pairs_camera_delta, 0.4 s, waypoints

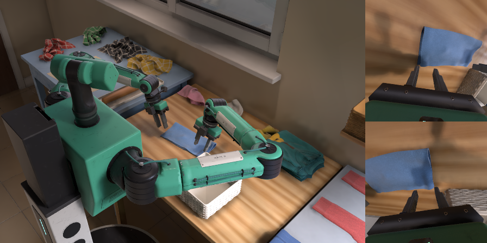R 82 105 1560, -26 79 56, 74 54 -41, 44. L -96 16 1660, 26 87 42, 72 12 -69, 36. Base. Camera 1114, 0 -78 -62

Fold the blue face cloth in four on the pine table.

R: position x=+24 y=-27 z=+22 rotation rx=+1.6 ry=+6.5 rz=-9.6 | L: position x=-59 y=-144 z=+39 rotation rx=+5.5 ry=+3.4 rz=+2.9 | base forward=+0 left=+0 turn_left=+0.0
